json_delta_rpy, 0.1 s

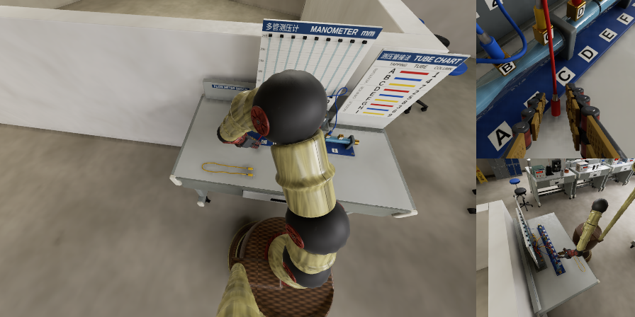R 567 153 37, 44 -47 -77, -73 -69 0, 30. Base. Camera 43 201 757, 49 4 -87, 10 -100 0

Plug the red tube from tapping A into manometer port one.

{"arm": {"position": {"x": 0.6, "y": -0.3, "z": 0.1}}}
